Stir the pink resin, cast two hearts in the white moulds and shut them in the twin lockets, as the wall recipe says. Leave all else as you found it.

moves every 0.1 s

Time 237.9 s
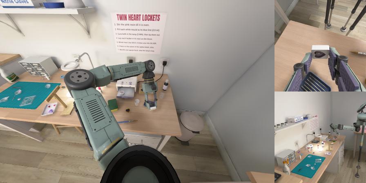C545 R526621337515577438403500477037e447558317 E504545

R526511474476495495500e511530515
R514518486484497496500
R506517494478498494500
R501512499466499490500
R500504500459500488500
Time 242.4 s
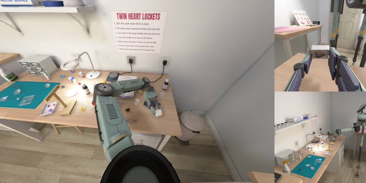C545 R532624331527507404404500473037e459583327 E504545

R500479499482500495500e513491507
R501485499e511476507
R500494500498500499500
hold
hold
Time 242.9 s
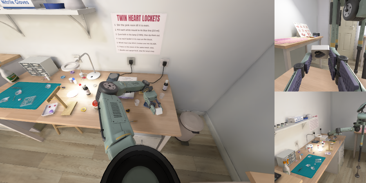C545 R532621331526496404404500473037e463582329 E504545

hold
hold
hold
R502487502505500501500
R505476505511501503500e501467500
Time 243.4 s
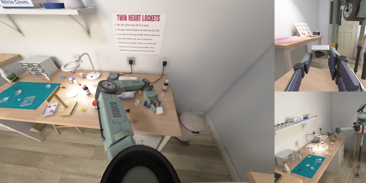C545 R532617332526501404404501474037e463580329 E504545

R510482509524503506500e507454501
R515498514536504508500e511448499
R517506517543504509500e510443494
R518508516544504510500e508445490
R517508514543504509500e499462488
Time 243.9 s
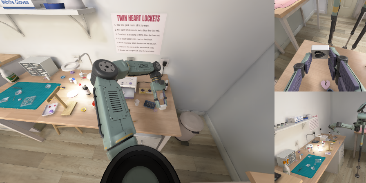C545 R541617339515565425402501482037e467554328 E504545

R517509514544504508500e490479488
R517510514544503507500e486491490
R517511514544503506500e489499494
R517512513544504506500e493507499
R516513513543504505500e500508503
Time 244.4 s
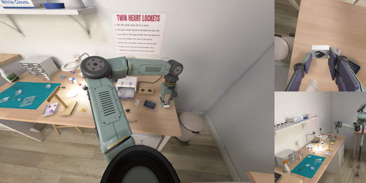C545 R549622345502599486401501489037e463549324 E504545

R517514513545504505500e509506507
R516516512543504504500e518504510
R514524510537504504500e524514515
R510529507526502503500e525518516
R505528504514501501500e518515511
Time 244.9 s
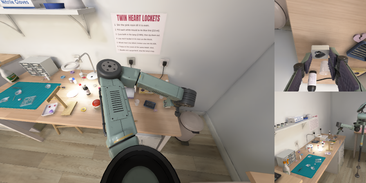C545 R557634351498584554400500496037e472555329 E504545

R501521501
R499511500
hold
R499501501500500501500
hold
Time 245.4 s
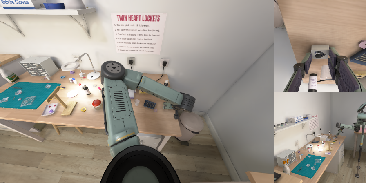C545 R557638351498583556400500497037e474557331 E504545

R499501500500500500511
hold
hold
hold
hold
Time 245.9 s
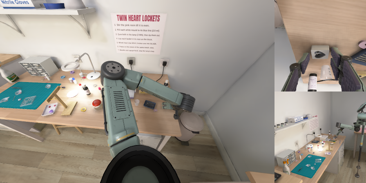C545 R557638351498583556400500497048e474557331 E504545

hold
R499485501500500500506
R495470502
R479465507500501500500
R461473512500502500500e451497476
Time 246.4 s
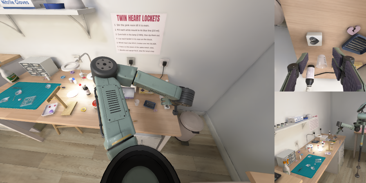C545 R551627353498583556400499498054e469551327 E504545

R448484518500502500500e437512470
R443494519500502500500e436511463
R440499520500502500500e441504456
R441500519500503500500e449503453
R440500520e455503452
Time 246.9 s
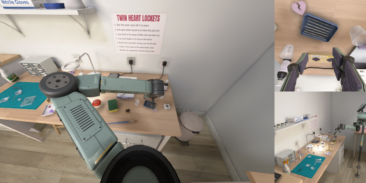C545 R521624363501583555400500502054e438554307 E504545

R441500519501502500500e462504452
R441499519501502500500e468503453
R441500519500502500500e473505456
R441500519500502500500
R441500519500503500500
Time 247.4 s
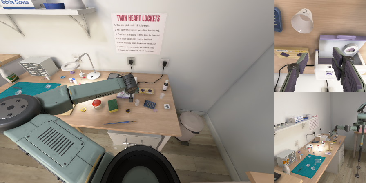C545 R490625374504583556400500506054e421557283 E504545

R440499519
R444501518500502500500
R460509513
R477517507501501501500
R492513503
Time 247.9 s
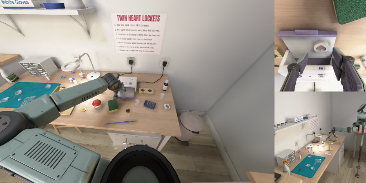C545 R468629381506583556400500510054e416561272 E504545

hold
R500500500
hold
hold
R501507505499499500497
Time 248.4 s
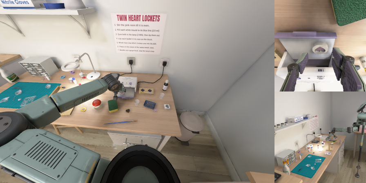C545 R468629381505583556400500509054e416561272 E504545

R502514510499498500500
R502516511
R501514509
R500508505
hold
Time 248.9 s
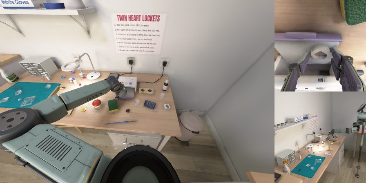C545 R469636385504583555400500508051e417565278 E504545

hold
hold
R500500500
R500500500500499500486
hold
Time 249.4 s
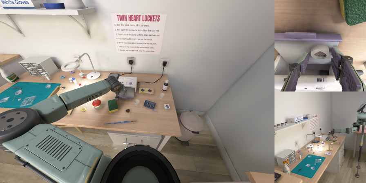C545 R469636385504583556400500507048e417565278 E504545

hold
hold
R501500500500501500493
hold
hold
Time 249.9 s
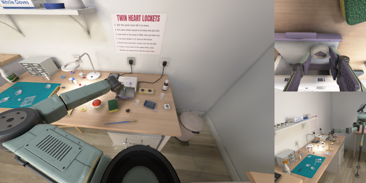C545 R469636385504583556400500508041e417565278 E504545

hold
R506470493496498499500
R514444483491497499500
R527453470483496500500
R538485461477495500500
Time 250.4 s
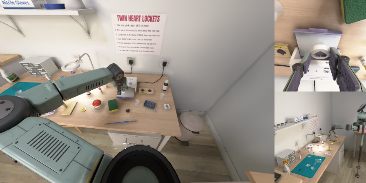C545 R477620376502591541400501503041e420552279 E504545

R544501458473494499500e517493533
R544502456472493499500e516505536
R543502455472493499500e518504536
R543503455472494498500e520501534
R543503455472494497500
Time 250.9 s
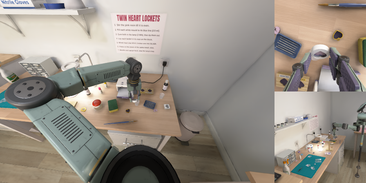C545 R499621353502600494401501490041e429551295 E504545

R543504455471493496500
R542504455472493496500
R543504455472493495500
R543504454473493495500
R539507458474494495500e513524521
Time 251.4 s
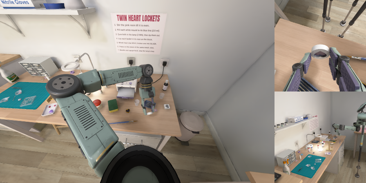C545 R521624329512585449403500477041e438558309 E504545

R529514469481496496500
R518520480486497496500
R507516492484498495500e505522509
R502509499479499494500e508525511
R500505502477500494500e511530512
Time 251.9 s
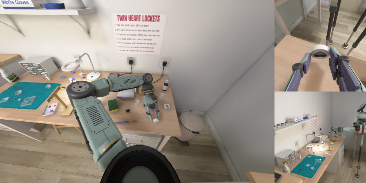C545 R527630323521561424404500473041e443571316 E504545

R500505500477500494500e510533511
R500505500478500494500e511533509
R500504500479500494500
R500505500482500495500
R500503500485500495500
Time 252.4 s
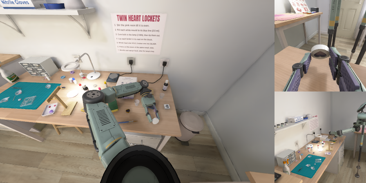C545 R527633323526527407404500473041e448588320 E504545

R500502499491501497500
hold
R500500500500500500500
hold
hold
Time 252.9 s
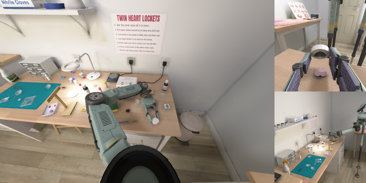C545 R527633323526521406404500473041e450592321 E504545

hold
hold
R499485505502500501500
R497472513505500502500e499476503
R493474530512500504500e505467507
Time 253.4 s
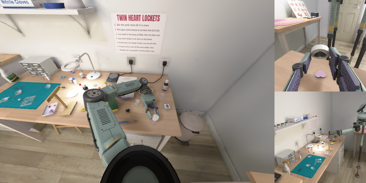C545 R526625327526527407404500473041e449586321 E504545

R489485546517500505500e511468510
R487490556521499506500
R487493554522499507500
R487493555522499507500e517471508
R487493556522500507500e521463507
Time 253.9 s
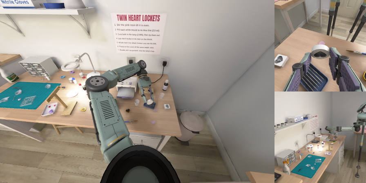C545 R520620355522561424404499472041e457571326 E504545

R487493556523500507500e522467508
R487494556523500507500e520476506
R486495555523499507500e517482505
R486495555523499507500e516484504
R487494556523500507500e518485504
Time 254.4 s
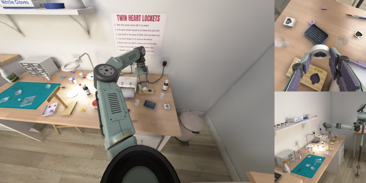C545 R513617384514588454404500471041e467559329 E504545

R487495555523500508500
R487496555523499508500
R486495555523499507500
R487495556523500507500
R487497555523500508500
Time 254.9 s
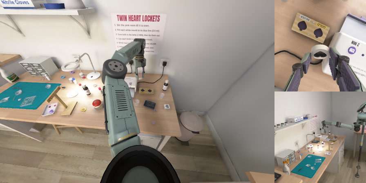C545 R507614412502600492405500470041e476555331 E504545

R487497555523499508500
R487497555523499508500
R486499556524499508500
R487505553523500508500
R489523544523500508500
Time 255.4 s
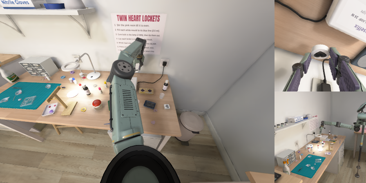C545 R500614440489594531405499468041e484557334 E504545

R493541532521499507500
R497553516517500505500
R500553504512500503500
R500542498508500502500
R500527498
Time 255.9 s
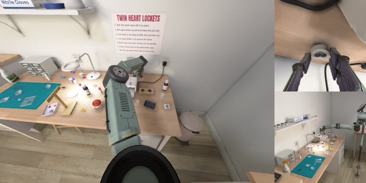C545 R499636446482583552406500467041e476563333 E504545

R500513499
hold
hold
R500500500500500500511
hold
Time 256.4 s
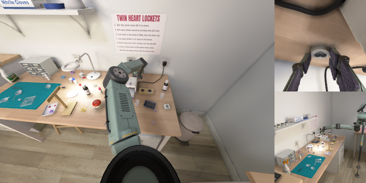C545 R499639446482583552406500467042e476564333 E504545

hold
hold
hold
hold
R500485500499499500500
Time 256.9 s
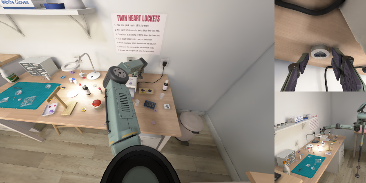C545 R499639446482583552406500467052e476564333 E504545

R500469499498498500500
R499452495497497499500
R498448488496496498500
R495452473494494497500
R492465458493493496500e474471482
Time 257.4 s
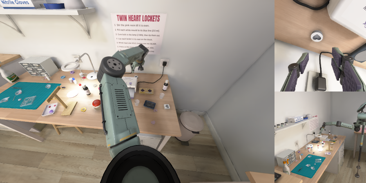C545 R498614438481587545408500460052e474552330 E504545

R489481448492492496500e460485477
R488492442492492496500e454496476
R488497439492492496500e453503475
R488497439493493496500e456505474
R488498439493493496500e461501472
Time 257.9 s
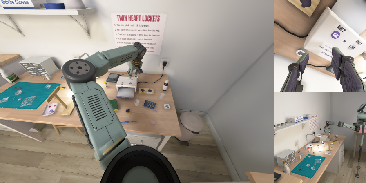C545 R492610407482593532414501448052e452548317 E504545

R488499439492492496500e463506471
R488499439492492495500e466506471
R488499440492492495500e469502468
R487498440493493495500
R488498439493493495500
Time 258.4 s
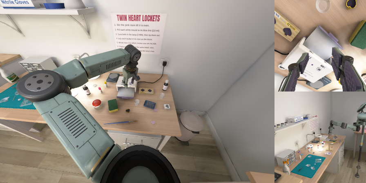C545 R485608376487597519422502438052e434548300 E504545

R488498438493492495500
R488499439493492494500
R488499438493493494500
R488499438493493494500
R489498441493493494500
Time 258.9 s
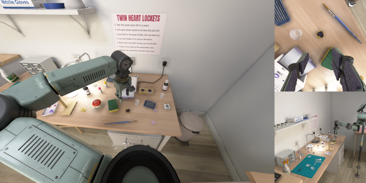C545 R479607344494600507431501428052e421548277 E504545

R489498443493493495500
R491499453494494496500
R493500464496495497500
R496501481497497498500
hold
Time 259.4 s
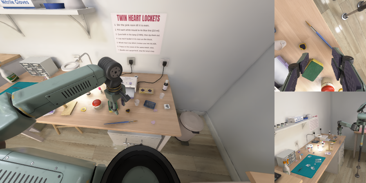C545 R475606326499600501437500422052e416550258 E504545

hold
hold
hold
B501503500
B501507500
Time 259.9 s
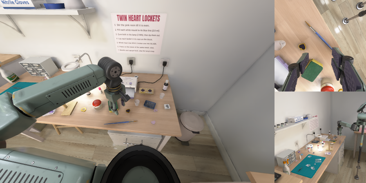C545 R475607326499600500437500422052e416550258 E504545

B502513500
B503518500
B504523500
B504526500
B504531500
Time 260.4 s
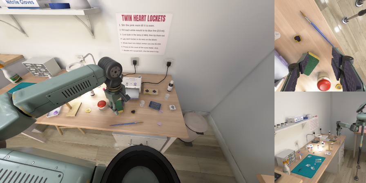C545 R475607326499600500437500422052e417550258 E504545

B505534500
B506537500
B506540500
B506542500
B506543501
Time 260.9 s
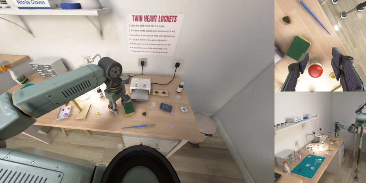C545 R475607326500600500437500422052e418550258 E504545

B507543501
B507545500
B507544500
B506543500
B506541500
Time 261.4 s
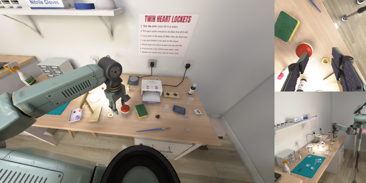C545 R475607326500600500437500422052e418550258 E504545

B506538500
B506537500
R500500500 B505532500
B504529500
B504525500
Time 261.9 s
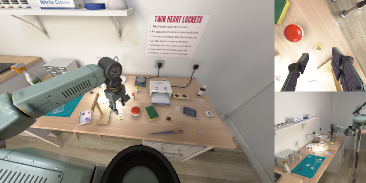C545 R475607326500600500437500422052e417550258 E504545

B503520500
B502515500
B501510500
hold
hold
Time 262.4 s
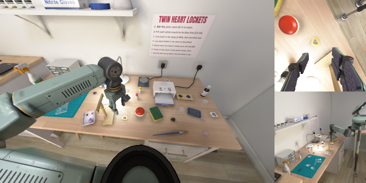C545 R475607326500600500437500422052e416550258 E504545

hold
hold
hold
R500484500
R499467501
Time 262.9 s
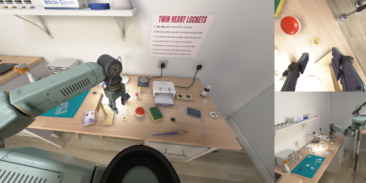C545 R475602326499600500437500422052e416549258 E504545

R491454504
R481451510
R466466518
R453487525e499503501
R446505530e497509504
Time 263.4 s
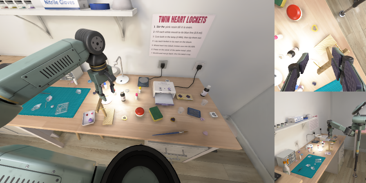C545 R459586335500600500437500422052e418545257 E504545

R445513532
R447516534
R449516537
R452516540
R455517544
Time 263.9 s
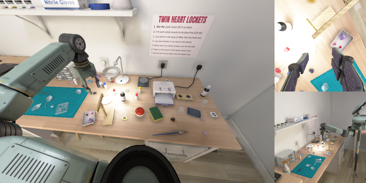C545 R433594354501600499437500422052e417552266 E504545

R459517548
R462517551
R464518553
R468521551
R472531546
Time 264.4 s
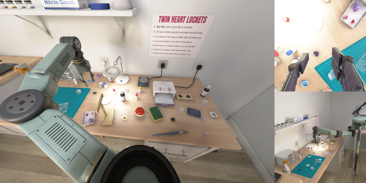C545 R415603380501600499437500422052e424558290 E504545

R477543540501500501500
R484554527
R492557513
R496550505
R498539502
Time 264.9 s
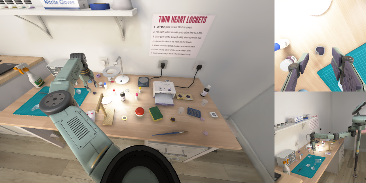C545 R409629390501600499437500422052e429571302 E504545

R500520501
hold
hold
hold
R500501500
